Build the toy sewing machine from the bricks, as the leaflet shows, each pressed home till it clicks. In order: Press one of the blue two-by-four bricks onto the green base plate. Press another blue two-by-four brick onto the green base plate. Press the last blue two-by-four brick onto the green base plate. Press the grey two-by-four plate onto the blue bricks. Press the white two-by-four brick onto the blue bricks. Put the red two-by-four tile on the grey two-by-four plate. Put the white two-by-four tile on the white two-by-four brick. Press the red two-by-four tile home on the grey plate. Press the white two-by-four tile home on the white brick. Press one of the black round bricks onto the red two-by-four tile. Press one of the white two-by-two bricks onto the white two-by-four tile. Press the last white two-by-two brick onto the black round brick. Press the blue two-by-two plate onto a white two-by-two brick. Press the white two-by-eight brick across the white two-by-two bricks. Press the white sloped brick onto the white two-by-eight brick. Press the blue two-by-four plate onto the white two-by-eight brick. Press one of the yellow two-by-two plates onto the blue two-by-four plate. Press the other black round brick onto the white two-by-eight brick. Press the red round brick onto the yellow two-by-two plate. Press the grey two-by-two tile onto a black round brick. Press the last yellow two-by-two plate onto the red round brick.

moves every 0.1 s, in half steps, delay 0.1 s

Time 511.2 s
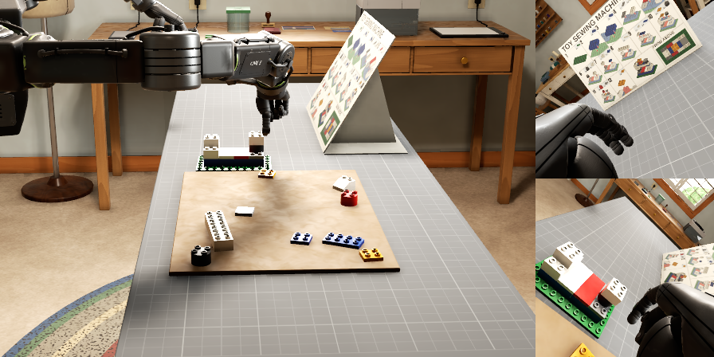C518 R504614652501600501504499600032t513509593i513570595m505537562r492534555l482533550e463562565 L445589753500600500405500469044t513489604i520433605m505433605r491466555l482468550e350557766

R525520346500512502500t500501498i500500497m500500501r499500500l501500500e458514406
R525522346500510500500t500501500i500499500m500500501
R525522348500510500500t500497499i499503499m500500501r500500501l500500501
R525522350502510500500
R525526350500512500500
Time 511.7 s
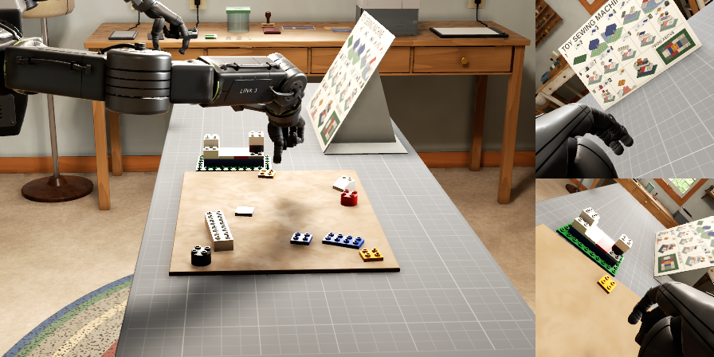C518 R510619619501600502513498599028t513511591i513568592m505537563r491534555l482533550e453566545 L445589752500600500405500469044t513489604i520433605m505433605r491466555l482468550e351557766

R525528350500512500500e460514450
R525530352500512500500e467508461
R522532359500510500500
R521532373500510500500
R517530401
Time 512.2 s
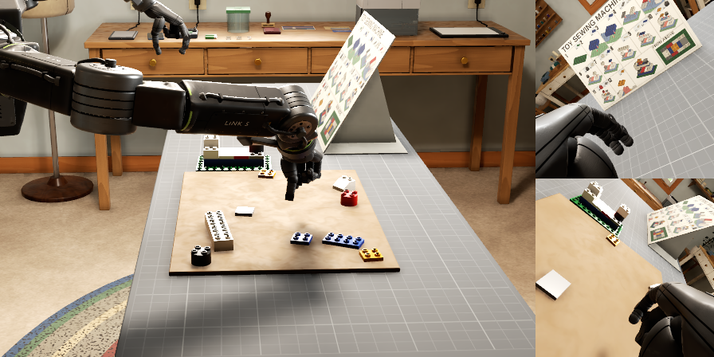C518 R516625587501600503521496598029t513511591i513569592m505537562r492534555l482533550e445569536 L445589752500600500405500469044t513489604i520433605m505433605r491466555l482468550e351557766

R512526431500506500500
R505516464
hold
R498500496
hold
